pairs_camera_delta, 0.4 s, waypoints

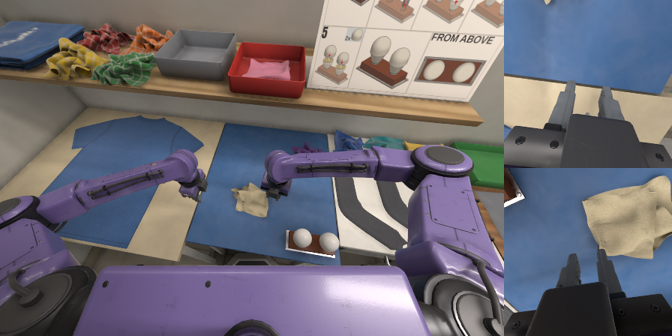R 83 106 654, 1 54 84, -95 -27 18, 26. L -201 104 655, 1 54 84, -19 83 -52, 34. Base. Head 0 57. Camera 694, 0 -54 -84

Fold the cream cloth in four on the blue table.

R: position x=-57 y=+18 z=-1 rotation rx=-0.5 ry=-14.9 rz=-23.0 | L: position x=+0 y=-1 z=+0 rotation rx=+0.0 ry=-0.1 rz=-0.1 | base forward=+0 left=+0 turn_left=+0.0 | head pan=+0.1 tilt=+0.0
